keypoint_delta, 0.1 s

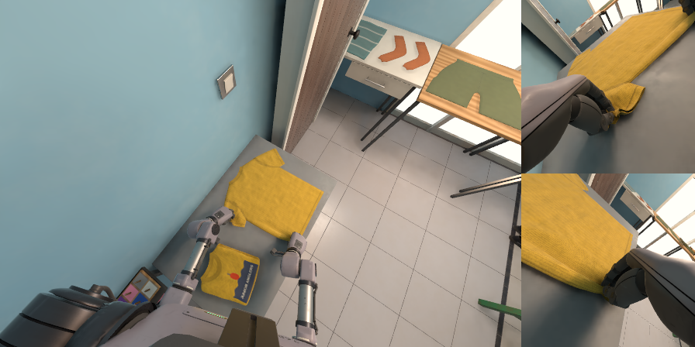R 159 955 2, 1 100 -2, 53 1 85, 0, tips 15 48 120, 21 58 125, 5 56 125, -11 53 121, -30 54 110. L -166 955 109, 7 100 -2, -66 3 -75, 0, tips 16 -47 120, 21 -58 125, 5 -56 125, -11 -52 122, -29 -53 110. Base. Camera 970, 0 93 36, 100 0 0

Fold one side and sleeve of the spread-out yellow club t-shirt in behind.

R501502500500499500500499500t505526484i498480491m500491496r500499500l500500500 L501500500500499500500499500t504474485i498522490m500512495r500500500l500500500 B500500500
